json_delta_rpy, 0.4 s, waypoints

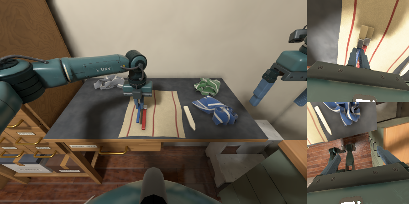R 355 -323 1077, 0 0 -100, 0 -100 0, 110. L 515 62 903, 0 1 -100, -2 -100 -1, 10. Base. Head 0 42. Camera 113 0 1290, 74 0 -67, 0 -100 0

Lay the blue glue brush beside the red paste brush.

{"right": {"position": {"x": 0.1, "y": -0.1, "z": -0.1}}, "left": {"position": {"x": -9.6, "y": -44.7, "z": -17.1}, "rotation": {"roll": -0.1, "pitch": -0.1, "yaw": 0.7}, "grip": 0.06}, "base": {"forward": 0.4, "left": 0.1, "turn_left": 0.0}}
